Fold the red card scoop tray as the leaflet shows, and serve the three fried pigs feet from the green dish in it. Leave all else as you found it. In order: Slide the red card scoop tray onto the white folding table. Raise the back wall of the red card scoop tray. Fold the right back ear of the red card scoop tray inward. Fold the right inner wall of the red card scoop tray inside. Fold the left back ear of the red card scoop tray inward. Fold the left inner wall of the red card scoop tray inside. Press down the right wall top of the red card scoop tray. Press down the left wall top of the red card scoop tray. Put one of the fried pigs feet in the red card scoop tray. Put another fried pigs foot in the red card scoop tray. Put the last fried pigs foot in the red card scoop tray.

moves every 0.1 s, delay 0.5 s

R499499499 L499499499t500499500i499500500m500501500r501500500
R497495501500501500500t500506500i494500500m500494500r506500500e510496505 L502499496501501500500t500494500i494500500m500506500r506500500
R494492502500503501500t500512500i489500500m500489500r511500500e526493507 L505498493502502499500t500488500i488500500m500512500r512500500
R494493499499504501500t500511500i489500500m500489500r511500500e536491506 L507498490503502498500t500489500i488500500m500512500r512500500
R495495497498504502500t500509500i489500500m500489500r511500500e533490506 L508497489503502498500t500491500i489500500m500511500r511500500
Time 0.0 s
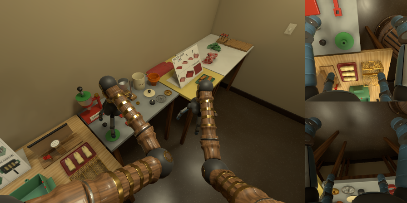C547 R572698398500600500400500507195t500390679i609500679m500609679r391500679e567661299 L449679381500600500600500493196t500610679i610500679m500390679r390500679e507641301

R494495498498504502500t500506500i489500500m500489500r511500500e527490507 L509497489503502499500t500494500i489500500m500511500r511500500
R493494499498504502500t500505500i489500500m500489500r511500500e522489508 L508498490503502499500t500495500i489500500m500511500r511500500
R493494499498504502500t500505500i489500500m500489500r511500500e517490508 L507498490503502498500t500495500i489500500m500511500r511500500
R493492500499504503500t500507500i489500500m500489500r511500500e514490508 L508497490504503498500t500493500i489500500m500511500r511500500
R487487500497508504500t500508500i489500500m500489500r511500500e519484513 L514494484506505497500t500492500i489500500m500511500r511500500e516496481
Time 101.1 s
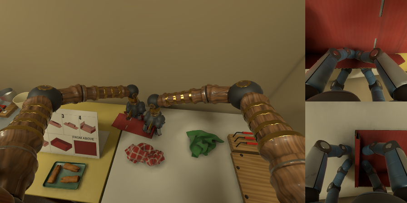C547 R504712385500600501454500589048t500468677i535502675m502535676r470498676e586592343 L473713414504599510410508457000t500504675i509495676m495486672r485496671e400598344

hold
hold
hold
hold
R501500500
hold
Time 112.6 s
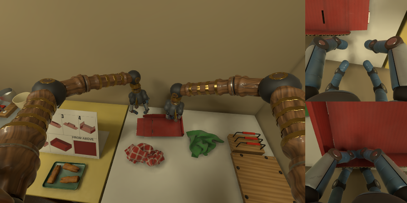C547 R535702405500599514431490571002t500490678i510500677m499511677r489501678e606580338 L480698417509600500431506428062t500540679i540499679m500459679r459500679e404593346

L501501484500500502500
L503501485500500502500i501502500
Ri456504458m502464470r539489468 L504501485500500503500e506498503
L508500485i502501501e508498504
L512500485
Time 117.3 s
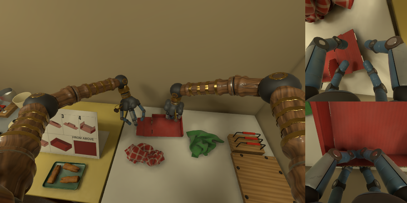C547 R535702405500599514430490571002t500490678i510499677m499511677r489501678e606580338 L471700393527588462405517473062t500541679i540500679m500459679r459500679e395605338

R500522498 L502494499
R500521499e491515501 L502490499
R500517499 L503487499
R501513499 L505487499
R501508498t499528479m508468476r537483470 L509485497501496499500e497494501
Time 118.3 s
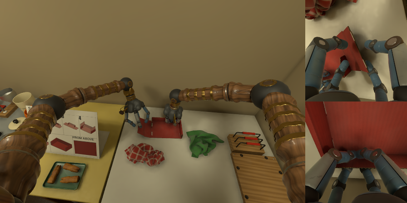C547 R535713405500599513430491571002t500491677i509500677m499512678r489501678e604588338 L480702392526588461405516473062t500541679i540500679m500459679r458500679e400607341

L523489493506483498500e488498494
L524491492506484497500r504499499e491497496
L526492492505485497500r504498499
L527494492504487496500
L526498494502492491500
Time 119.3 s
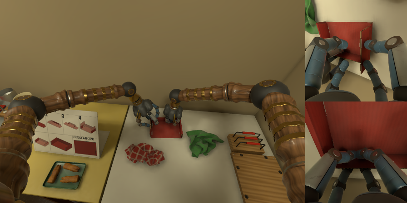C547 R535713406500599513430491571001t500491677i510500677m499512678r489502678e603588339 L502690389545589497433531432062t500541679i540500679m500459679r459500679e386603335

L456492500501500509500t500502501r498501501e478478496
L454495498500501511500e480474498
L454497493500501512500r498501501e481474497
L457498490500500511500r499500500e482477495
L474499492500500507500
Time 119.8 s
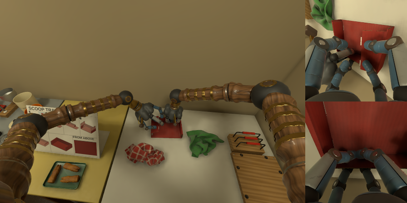C547 R536712406500599513430490571001t500491677i510500677m499512678r489502678e604588339 L509693388564577499445546430060t500539678i540500679m500460679r461499678e383618326

L491499497
L500500500499501502500
hold
hold
R501506499500500500500 L487501506500500503500
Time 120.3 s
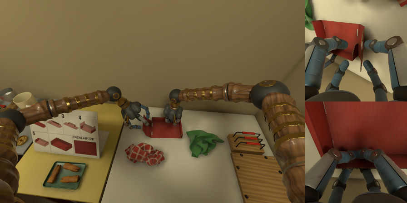C547 R535713406500599513430491571001t500491677i510500677m499512678r489502678e603588339 L484691386549587500437536431062t500541679i540500679m500460679r459500679e370606322

R501506499499500500500 L475504513500500505500
R501506499498500500500 L477511510500500504500
R501506499498500501500 L486520503e501507498
R501506499498500501500 L495525499e505511500
R501506499498500500500 L503524499e508514501
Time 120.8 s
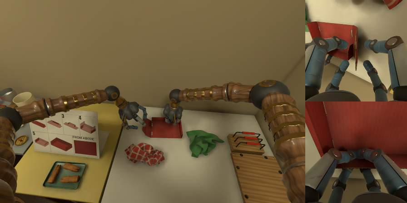C547 R535713406500599513430491571001t500491677i510500677m499512678r489502678e603588339 L481691385547588499436533431062t500541679i540500679m500460679r459500679e369604322

R501506499498500500500 L515515499500499498500e511514503
R501506499498500500500 L525505499500500496500e512512505
L529496499501500494500e511510505
L528492498500500493500
L528494498500500494500
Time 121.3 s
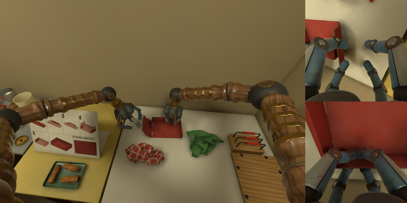C547 R536712406500600510431493572001t500491677i510500677m499512677r489502678e603589339 L472699389542591499434530431062t500541679i540500679m500460679r459500679e369605321

L528499499500500495500
L526505499500500496500i501500500
L520509499
L512511499501500501500m500499500
L506511499501500502500e509500507
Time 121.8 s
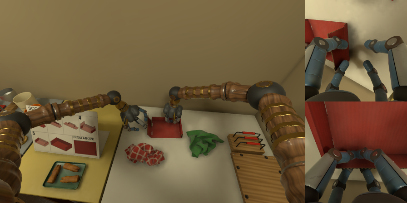C547 R535712406500600507431495572001t500491677i510500677m499512677r489502678e601589339 L484701389550587499437535431062t500541679i540500679m500460679r459500679e374611322

L503512499500500504500m501497501
L504511499500500505500i501499501
L506506498500500507500i501500501
L507501498500500510500i500502501m498499501
L509499498500500510500m497500501
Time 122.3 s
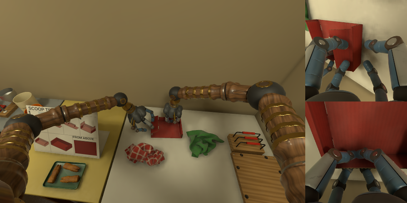C547 R535712406500600507431495572001t500491677i510500677m499512677r489502678e601589339 L495703389554584499439539431060t500541679i540501678m499461678r459500679e380617324

L511498499500500510500i499503501m497501501
L512499499501500513500i499503501
L512502499501500516500m498502500
L509506499501500518500e539480527
L505509500501500519500m500501499e542481525
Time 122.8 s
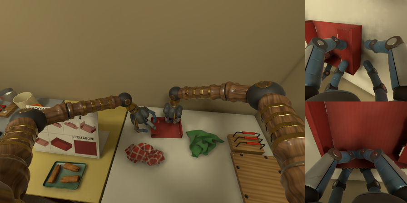C547 R535712406500600507431495572001t500491677i510500677m499512677r489502678e601589340 L497705389546589499436533431064t500541679i542498679m502457679r459500679e384613330

L502511500501500519500i500501500e545486522
L500511500500499518500e544490518
L500507499500500512500m501500500
L500502499501500505500
Li499500499
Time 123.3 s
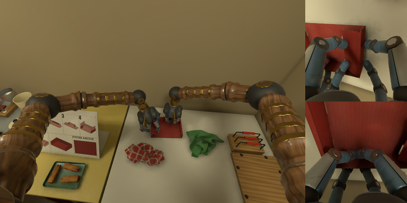C547 R535712406500600507431495572001t500491677i510500677m499512677r489502678e601589339 L501706389524597500430517431063t500541679i541500679m499459679r459500679e398603342

hold
Lt500497500i498500499r503500500
L499501500t500494500i499500500r505500500
Lr505500500
Lt500494500r506500500
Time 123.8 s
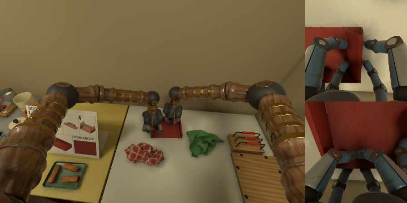C547 R535712406500600507431495572001t500491677i510500677m499512677r489502678e600589339 L501710388500600500428500431062t500541679i541500680m500459679r459500679e413598349

Lt500494500r506500500
Lt500494500r506500500
Lt500494500r506500500
Lt500494500r506500500
Lt500499500r506500500
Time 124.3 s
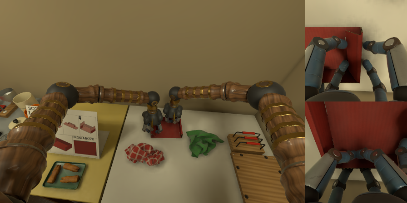C547 R535712406500600507431495572001t500491677i510500677m499512677r489502678e601589339 L501710389500600501428500431057t500536679i542500679m501459679r463500679e414598349

Lt500500499r506500499
L500500499t500492497i490501497m499508498r509500496
Lt500480490i472501488m499526489r525500485
L500500499t500470482i458501476m499541477r539499472
L501499499t500470480i463501477m499537477r539498471
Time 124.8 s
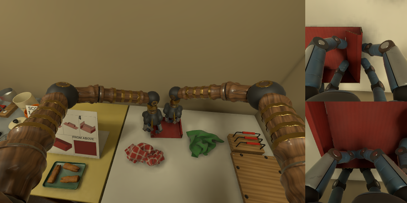C547 R535712406500600507431495572001t500491677i510500677m499512677r489502678e601589339 L501710389500600501428500431050t500528680i542500679m501459679r471500679e414598349

Li472505483m495528483r532494476
L502499500i483510491m492517491r526493480
Lt500478485i485508493m493515493r526496481
Lt500477484r526496480
L502498500m493514492r527495479
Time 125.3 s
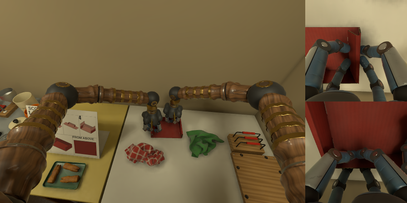C547 R535712406500600507431495572001t500491677i510500677m499512677r489502678e601589339 L500711388500600500428500431029t500521677i527496674m504473674r483504674e413598349

Lt500477482i486509491m492514491r528495477
Lt500476482i486510492m492513492
L501499500t500476481i487510492r529495475
Li487511493m491512493
L501499500t501474479r526496479
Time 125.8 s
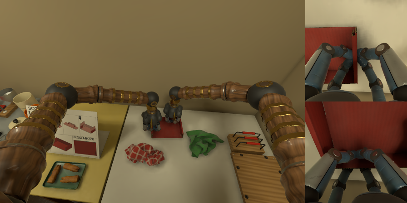C547 R535712406500600507430495572001t500491677i510500677m499512677r489502678e601589339 L500711388500600500428500431009t500513674i515496669m504485669r490504671e413598349

L500499500
L500500500t501473477i488511493m490511493
L500501500
L500502500t501472476i489512493m489511494
L500503500
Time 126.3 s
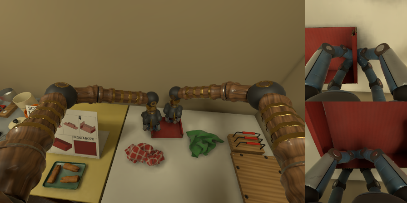C547 R535712406500600507430495572001t500491677i510500677m499512677r489502678e601589339 L500711388500600501428500431009t500513674i516496670m504485669r490504671e413598348

L500504500i489513494m489510495
L500506500
L500508500t501472476i490514495m488510496
L500509500
L500509500t500481487i480505486m496520486r526497480
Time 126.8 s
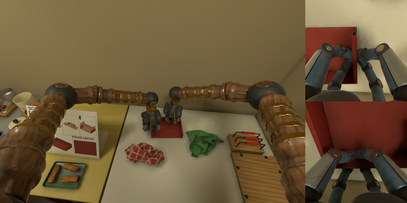C547 R535712406500600507430495572001t500491677i510500677m499512677r489502678e601589339 L499711388500600501428501431009t500512673i516495670m504484669r490503671e412599348

hold
hold
R492499499 L494500501
R483493500 L486492502
R473492501e480499507 L476491502e483492497
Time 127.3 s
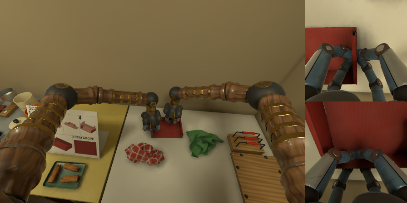C547 R535713407500600507431495572001t500491677i510500677m499512677r489502678e601589340 L499712389500600501428501431009t500512673i516495670m504484670r490503670e412599349

R465493500e473501508 L469493501e479493494
R462496499e469505508 L465497501e478497492
R463498500e467508507 L465499502e477498491
R463499501e467508506 L465499503e478500490
R465500502e467509505 L467500504e481499491
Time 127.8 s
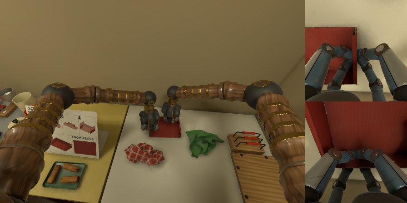C547 R531711406500600507431495572001t500491677i510500677m499512677r489502678e598589339 L495710388500600500428500431009t500512673i516495670m505484670r490503671e409598347

R473503501e472510503 L474503503
R482506500 L483506501
R491504499 L492504499
hold
R500500498
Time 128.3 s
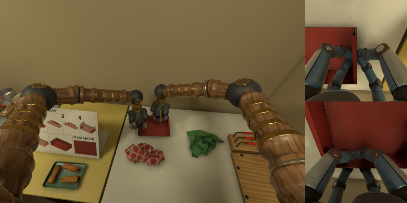C547 R512711408500600507431495572001t500491677i510500677m499512677r489502678e585590343 L476709390500600501428500431009t500512673i516495670m505484670r490503671e396595342

hold
R500499498t500522484i468500475m501468475r533498475
R500497498t500508495i488500493m500488493r512499493
R500495498t500499500i501500500m500501500r499500500
R500493499t500499500i501500500
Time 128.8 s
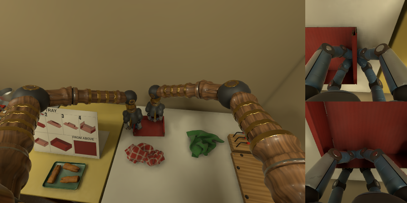C547 R506712408500600507431495572001t500491677i510500677m499512677r489502678e577592344 L470711391500600500428500431009t500512673i516495670m505484670r490503671e391595339

R500494499t500499499i501500499m501501499r499500499
R501496499t500499499i501500499m501501499r499500499 L501500499
R501497498t500495499i505500499m501505499r496499499
R501497498t500489500i511500500m502512500r489499499
R501494499t500484501i517500501m502520500r483498500
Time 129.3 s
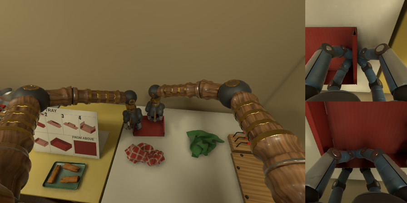C547 R506711408500600507431495572006t500488678i512500678m498514678r486502679e577592344 L470711391500600501428500431009t500512673i516495670m505484670r490503671e390595339

R501481499t500481501i520500502m501520501r481499501
R503468498t500483501i519500501m500517501r483499501e505482503
R514469493497500500500m500509501e513481501
R525477487494499500500e522489497
R534488479495499500500t500498500e531494494
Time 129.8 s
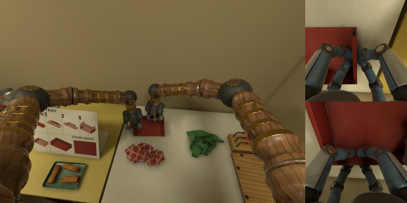C547 R505709408500600507431495572022t500480678i519500677m500522677r479501677e578591344 L470711391500600501428501431009t500512673i516495670m505484670r490503671e390595339

R537496472497500501500e538493491
R536501466
R530503465498500500500
R518502477
hold
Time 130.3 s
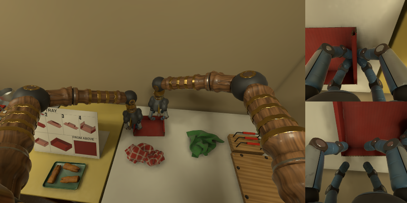C547 R513697404500600503430498571061t500460679i540500678m500541678r460500678e586582344 L470712391500600501428500431009t500512673i516495670m505484670r490503671e391595339

R500500499
hold
R501500499
R502503500500499500500 L501501499
R502507502 L501503499
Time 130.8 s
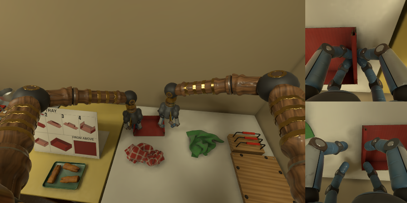C547 R526697390499600501430499571062t500459679i541500678m500541678r460500678e604579339 L469712391500600501428500431009t500512673i516495670m505484670r490503671e390595340

R501508501500499500500
R501508500
R501508500
R501509499i500501501e494505502
R502511499
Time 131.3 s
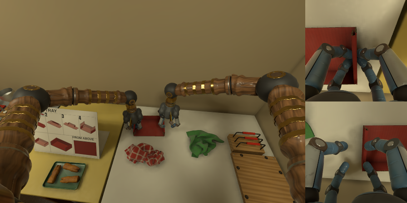C547 R527699391500600500430500571062t500459679i541500678m500541678r460500678e604579339 L470712391500600501428500431009t500512673i516495670m505484670r490503671e390595340

R502512499m500502502 Li481506486
R502513499i501503502 Lm495520486
R503514498m501503503
Ri501505503m501504503
Ri502505503m501505504
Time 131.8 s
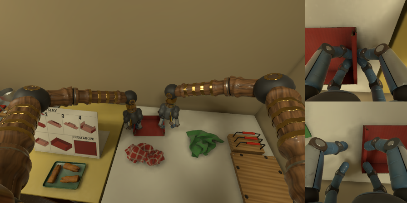C547 R527701392499600500429499570060t500459679i540498677m500539677r460500678e604581340 L470711392500600501428501431009t500512673i516495670m505484670r490503671e391596341

Ri502506503m502505504
Ri502507504m502506504
Ri503507504m502507504 Lt500485490i485504490m496515490r520498486
R503512498i503508504m502507504 L501501499t500495497i495502497m499505497r507499496
R503510499m503507504 L501499499t500501500i501500500m500499500r499500500
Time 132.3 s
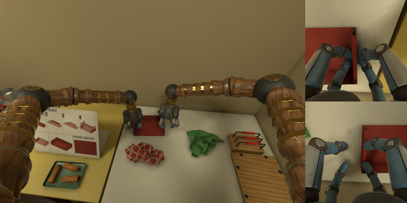C547 R526701393497600500429498570059t500459679i540497677m499538677r460500678e604582340 L470711393500600501428501431009t500512673i516495669m505484670r490503671e391596341

R502509499m503508504 L501498499t500501500m500499500r499500500
R502507498i503508503 L501498499t500501500i502500500m500499500r499500500
R502507498 L501497499t500501499i502500500m500498500r498500500
R501506498m501507503 Lt500508500i507501502m499492502r492499501
Rm500507503 L500498499t500519503i521504506m497478506r478498505
Ri502506501 L500496499t500523504i522504507m496477507r474497506
Rm500506502 L500483500m497484505r480498505
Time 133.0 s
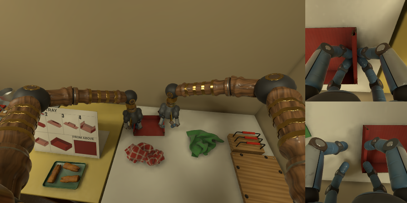C547 R527700392498600499429499570061t500459679i541499679m501540679r460500678e604581340 L470711392500600501428500431013t500515674i518494670m505482670r488504671e391595341

Ri502505500 L499470500i507502503m498494503r490498503e496482502
L490469499500499500500t500502501e489480498
Rm499506501 L482476498499498500500i500501501m499501501e486485495
Ri502503500 L486488498499498500500
L495496499r499500500
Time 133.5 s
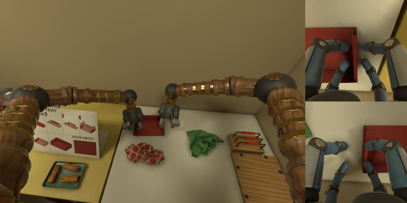C547 R527700392498600499429499570062t500459679i541501680m501541680r460500678e604581339 L470709392500600501428500431055t500536678i537498676m501461676r466501676e390595340

Rm499506502
Ri502502501
hold
Ri502501501
L500502500
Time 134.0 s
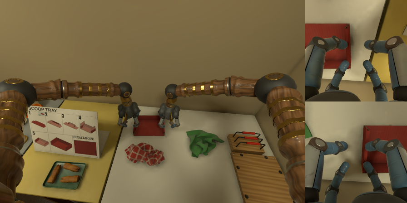C547 R527700392499600500429499570062t500459679i541502679m500541679r460500678e604581340 L464697391500600500430500429062t500540679i541500678m500459679r460500679e384586338

Ri502500501 L499505500
L499508500
Rm498506503 L500510500
L500509500
Ri502499501 L499510499
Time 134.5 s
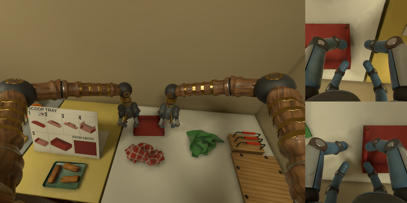C547 R527700392499600500429499570062t500459679i541502679m501541679r460500678e604581339 L464697391500600500430500429062t500540679i541500678m500459679r459500679e384586338

R500504499i503499502 L499512499i500499501
R499502499 L498512499i501499502m501498502
R499498500 L498511499i501498503m502497503
R499493500i503498501 L498509499m503496503
R502484504i500499500 L498506498i502496503
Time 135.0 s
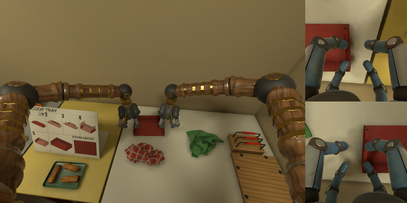C547 R527701392499600500429499570062t500459679i540502678m500541679r460500678e604581340 L464701392501600500429501429060t500540679i541501678m499461678r459500679e384589338

R507473511i498500499m501497499e503484500 L498503498i502496503m503495503
R514469517i498500499m501495498e505482499 L499498498i502496503m503495503
R520472520e506486498 L499494498m502495502
R526478521 L499488491501505502500
R529484520 L496481477502512502500i499501499m499501499
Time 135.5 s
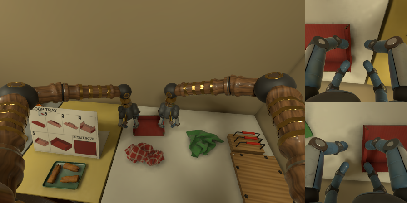C547 R527698392499600500429500570067t500459679i543500680m499546681r460500678e603580340 L464701392502600500430501429059t500540679i540502678m499462678r459500679e383590338

R524490514 L492478466502516502500i498502498e482479492
R512496506 L489480462502518502500m498503499e482478491
R502499500 L487483463502519502500m499502499e482481489
L486485464501518502500e482481488
L485487463501518502500e482481487
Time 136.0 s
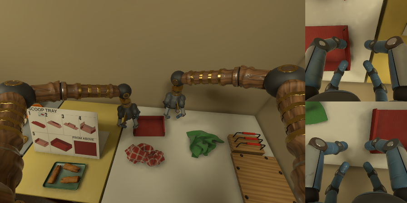C547 R537685402500600500429500570063t500459679i541500679m500542680r460500678e608573337 L463698388500600501426500433065t500540679i542498681m502456680r459500679e383588336

L484488462501518502500
L483490463501518502500
L481494465501518502500
L478497466501518501500
L475500468501518501500e482485479
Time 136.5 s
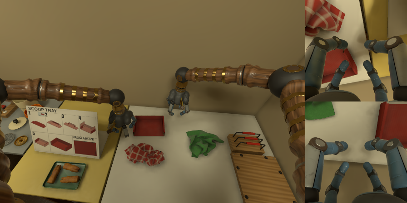C547 R541683405500600500429500570063t500459679i541500679m500542679r460500678e610572337 L457688369498600506408500462062t500540679i540500679m500459679r459500679e371575330

L472502469501518502500e481482478
L470502471501518502500
L469503473502518502500
L468504476502518502500
R501499499 L467504479501518502500
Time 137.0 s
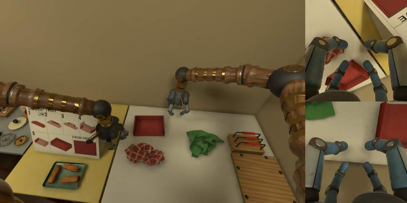C547 R541683405500600500429500570063t500459679i541500679m500542679r460500678e610572337 L445684351498599510400498496061t500540679i540500679m500459679r459500679e359566319

L467505481501518502500
L466507481502517502500e485488469
L465508481502517501500e481500458
L464509482502518501500e479506451
L464510484502518502500e481509451
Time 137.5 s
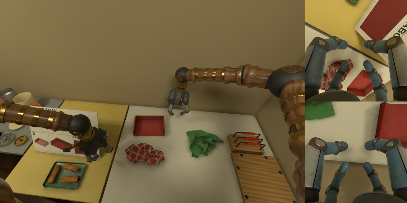C547 R541684405500600500429500570063t500459679i541500679m500542679r460500678e610572337 L428686337499599514405494530061t500540679i540500679m500459679r459500679e349558304

L463512486502518502500e487503459
L463513488502518502500e491499465
L462514489502518502500e494496471
L461515491502518502500e497491481
L469511494502514501500e499493488
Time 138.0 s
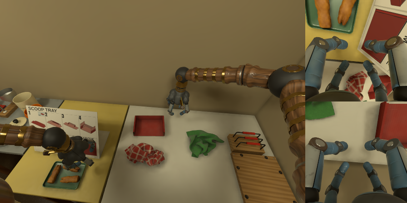C547 R541683405500600500429500570063t500459679i541500679m500542679r460500678e610572337 L409691327502598518421491561061t500540679i540500679m500459679r459500679e339553282

L485504496
hold
hold
L502499500
hold
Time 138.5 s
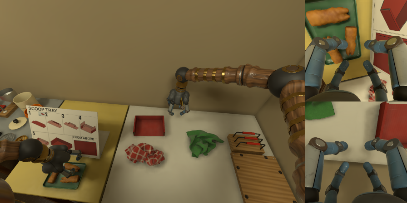C547 R542683406500600500429500570063t500459679i541500679m500542679r460500678e611572338 L388699322505598520446486583061t500540679i540500679m500459679r459500679e334552263

hold
hold
hold
L502510499500501500500t500499500i499500500m500501500r502500500
L502520499t500497499i495500499m500504499r504500499
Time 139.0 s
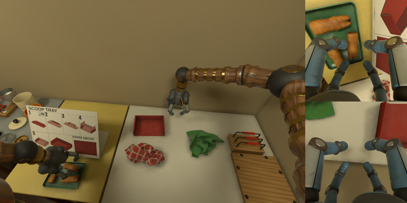C547 R542683406500600500429500570063t500459679i541500679m500542679r460500678e610572337 L386699322506598520448486584061t500540679i540500679m500459679r459500679e334551261

L502520499t500499500i499500500m500501500r501500500
L500515498
L501513498
L501512498
L501508498m502495502
Lm503490504
